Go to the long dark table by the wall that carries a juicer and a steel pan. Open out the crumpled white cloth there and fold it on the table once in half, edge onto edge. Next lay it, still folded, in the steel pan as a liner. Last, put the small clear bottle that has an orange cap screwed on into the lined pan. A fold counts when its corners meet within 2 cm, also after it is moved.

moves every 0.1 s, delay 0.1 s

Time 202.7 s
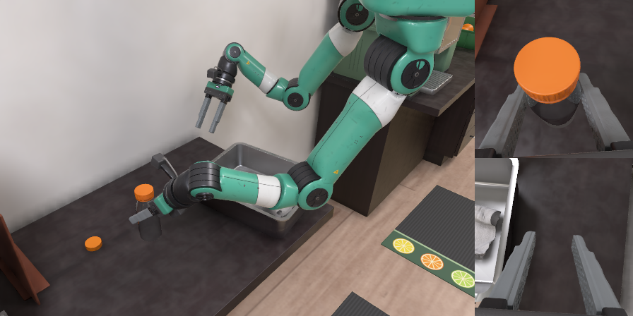C534 R474662525465578448417500556042e547640546 L448662435438567541555501583053e543639427

L560481553500519500500
L561485553500518500500
L561490553500517499500
L562495553501516499500
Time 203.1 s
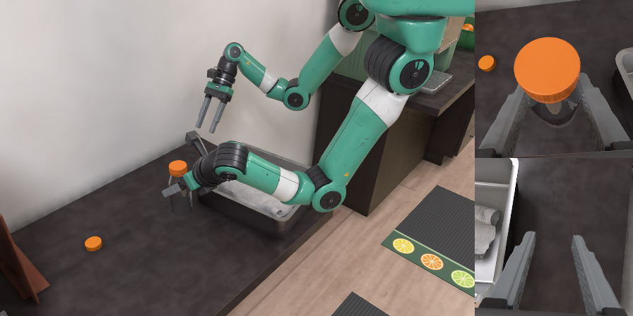C534 R474662525465578448417500556042e547640546 L467656451446567551570502571053e552644431

L562498553501516499500
L562500553501517499500
L562500553501518500500
L562502553501519500500
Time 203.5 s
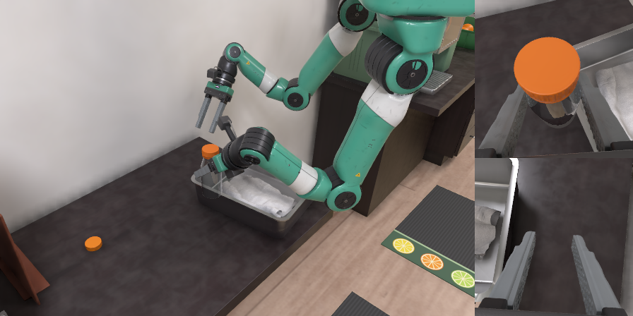C534 R474662525465578448417500556042e547640546 L486655467456567559581501559053e563647436

L559509550501518500500
L554519546501515499500
L546532538501511499500
L538541532
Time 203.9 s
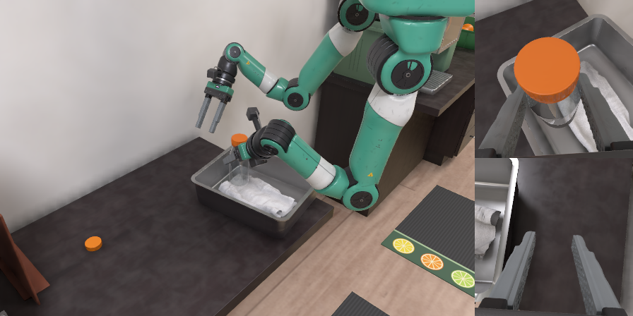C534 R474662525465578448417500556042e547640546 L503658482467567566590501544053e575648438

L529543524
L522538518500501500500
L514525511
hold
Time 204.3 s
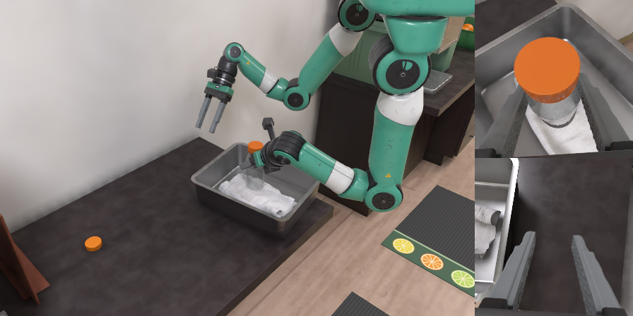C534 R474662525465578448417500556042e547640546 L512671489470567568591500540053e587648435

L503505502
L501502500
hold
hold
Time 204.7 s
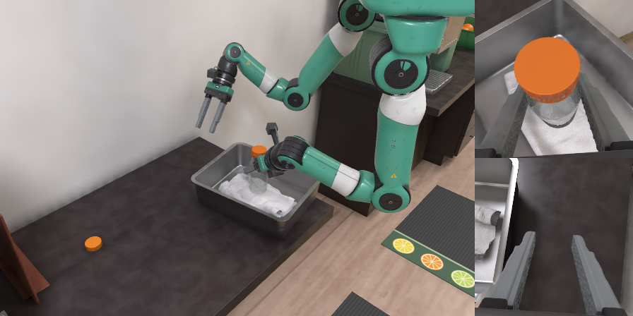C534 R474662525465578448417500556042e547640546 L513673490470567568591501540053e588648435

L500503500
L500507500
L500513501
L500517501
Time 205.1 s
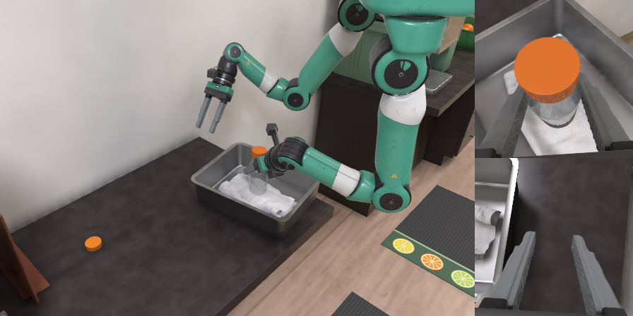C534 R474662525465578448417500556042e547640546 L513674490470567568591501540053e589647435

L500517501
L501515500500500500528
hold
hold
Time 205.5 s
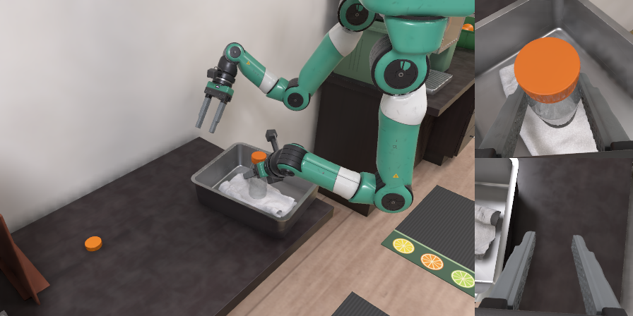C534 R474662525465578448417500556042e547640546 L514679491470567568591501540062e590647435

L500502500
hold
hold
hold
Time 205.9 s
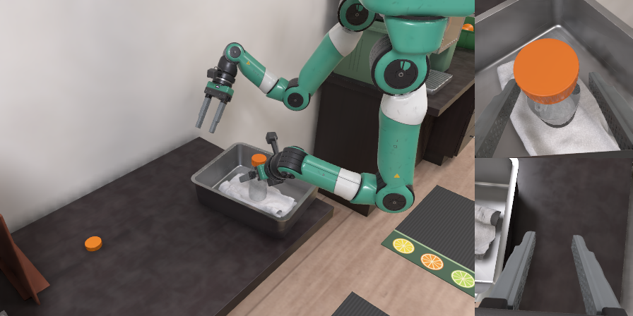C534 R474662525465578448417500556042e547640546 L514680490470567568591501540080e590647435

L500491500
L500481500
L500466500
L500456500
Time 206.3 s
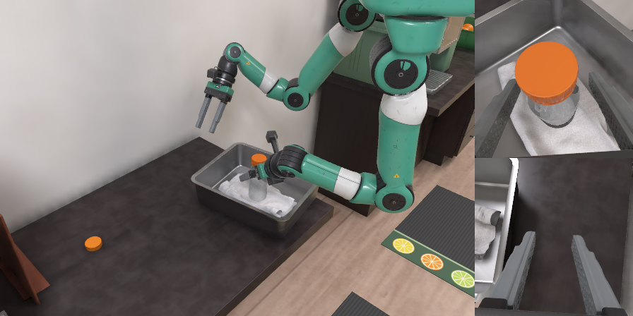C534 R474662525465578448417500556042e547640546 L514677490470567568591501540080e589647435

L501447497501502500500
L503445492503504500500
L508449481507508501500
L513457472511511503500
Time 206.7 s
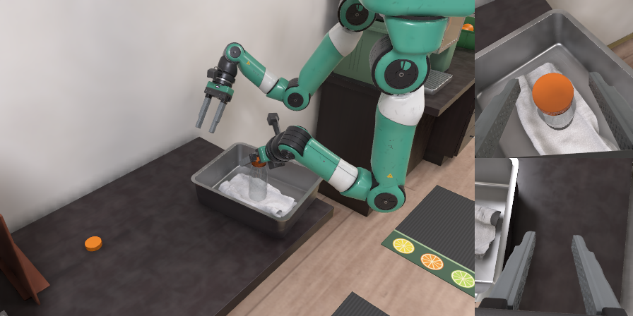C534 R474662525465578448417500556042e547640546 L514661489471566569592500539080e583648437

L515466469512512504500
L514475472510511504500
L509484482507508503500
L505492490
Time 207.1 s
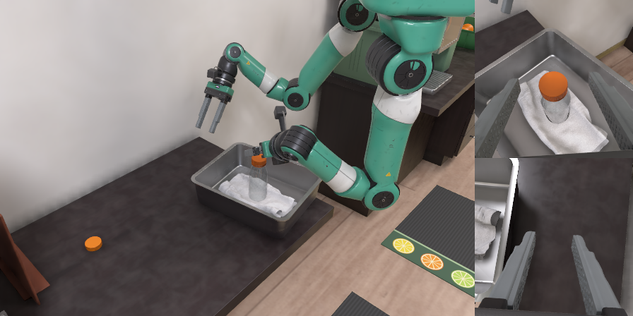C534 R474662525465578448417500556042e547640546 L518651481477557579596500528080e581648438

hold
hold
hold
hold
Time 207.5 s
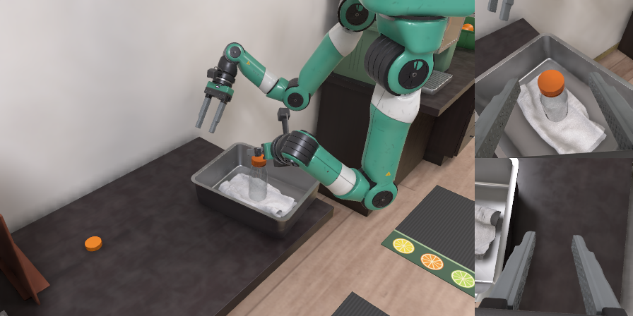C534 R474662525465578448417500556042e547640546 L519649479479555581597500525080e580648438

hold
hold
hold
hold
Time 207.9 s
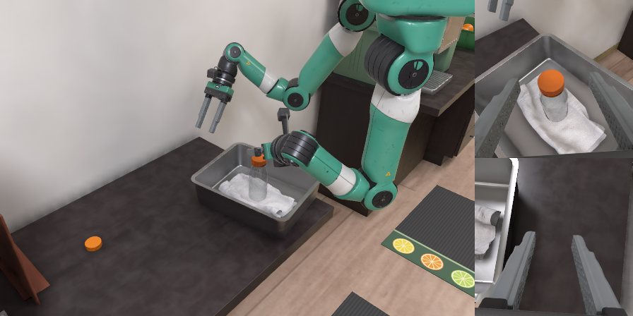C534 R474662525465578448417500556042e547640546 L519649479479555581597500525080e580648438

hold
hold
hold
hold
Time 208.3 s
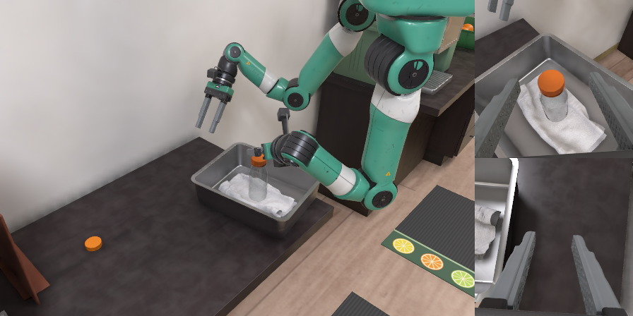C534 R474662525465578448417500556042e547640546 L519649479479555581597500525080e580648438

hold
hold
hold
hold
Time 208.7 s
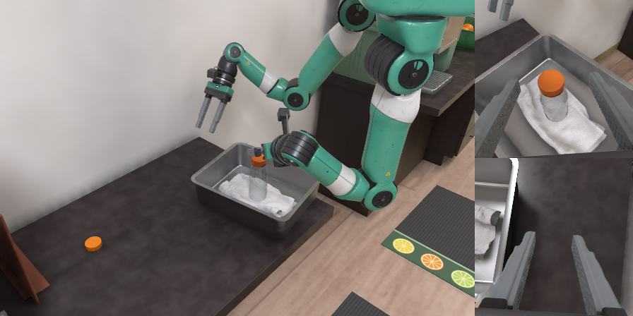C534 R474662525465578448417500556042e547640546 L519649479479555581597500525080e580648438

done
